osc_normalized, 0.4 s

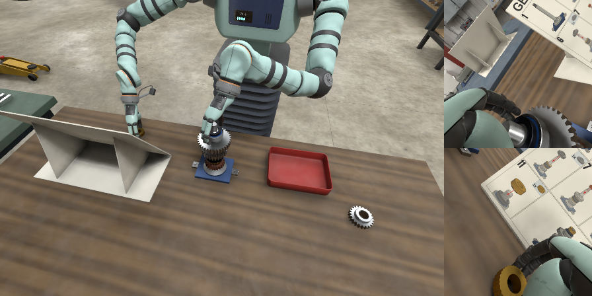R 447 -360 14, 0 0 -100, 97 26 0, 33, tips 13 16 104, 18 62 105, 3 61 105. L 527 -22 186, 0 0 -100, -97 26 0, 68, tips 13 1 105, 18 -79 105, 4 -80 105. Base. Camera 950 115 625, -63 -17 -76, -27 96 1

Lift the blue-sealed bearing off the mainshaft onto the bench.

[0.000, 0.000, 0.000, 0.000, 0.000, 0.000, 0.19, -0.007, -0.124, 0.030, 0.007, 0.083, 0.018, -0.004, 0.045, 0.011, 0.000, 0.000, 0.000, 0.000, 0.000, 0.000, -0.09, -0.001, -0.083, 0.000, 0.000, 0.088, -0.001, 0.000, 0.083, 0.000, 0.000, 0.000, 0.000]
